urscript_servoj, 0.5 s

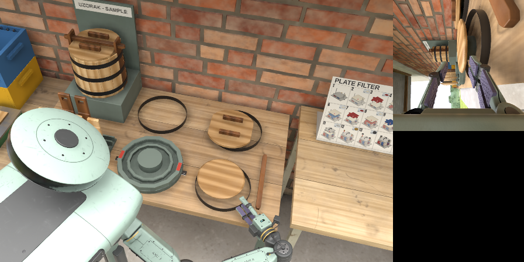R joints 92 53 -59 67 -50 105 8, 615 -322 66, 41 90 -11, -5 -9 -99, 46. Torso joints 618. Base. Camera -174 -586 1423, 56 36 -75, 57 -82 3
servoj([1.5998, 0.9297, -1.0289, 1.1734, -0.8741, 1.8285, 0.1323])
rq_move(157)
set_torso([0.618])
set_base([0.000, 0.000, 0.0000])

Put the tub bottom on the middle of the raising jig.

servoj([1.6051, 0.9104, -1.0488, 1.2009, -0.8834, 1.8017, 0.1290])
